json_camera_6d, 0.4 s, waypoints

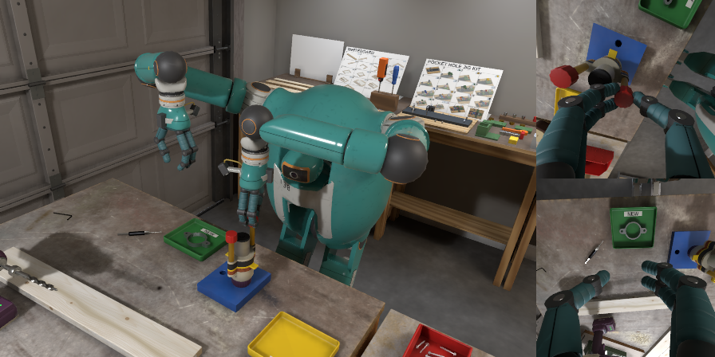R -234 -46 1074, -5 89 46, 83 29 -47, 41, tips 0 -30 145, 12 29 146, -12 29 146. L -35 91 990, -5 89 45, 30 -42 86, 15, tips 0 16 145, 12 -15 146, -12 -16 146. Base. Camera 721, 4 -89 -45
{"right": {"position": [-0.234, -0.046, 1.074], "rotation": [0.555, -0.355, 0.752, 0.830, 0.294, -0.474], "gripper": 0.041, "thumb": [0.000, -0.030, 0.145], "index": [0.012, 0.029, 0.146], "middle": [-0.012, 0.029, 0.146]}, "left": {"position": [-0.035, 0.091, 0.990], "rotation": [-0.952, -0.178, 0.249, 0.303, -0.420, 0.856], "gripper": 0.015, "thumb": [0.000, 0.016, 0.145], "index": [0.012, -0.015, 0.146], "middle": [-0.012, -0.016, 0.146]}, "base": [0.000, 0.000, 0.000]}

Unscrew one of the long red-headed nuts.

{"right": {"position": [-0.234, -0.046, 1.073], "rotation": [0.564, -0.354, 0.746, 0.825, 0.288, -0.487], "gripper": 0.042, "thumb": [0.000, -0.030, 0.145], "index": [0.012, 0.029, 0.146], "middle": [-0.012, 0.029, 0.146]}, "left": {"position": [-0.037, 0.092, 0.988], "rotation": [-0.791, 0.247, -0.559, -0.610, -0.389, 0.690], "gripper": 0.000, "thumb": [0.000, -0.002, 0.137], "index": [0.012, -0.001, 0.141], "middle": [-0.012, -0.003, 0.141]}, "base": [0.000, 0.000, 0.000]}
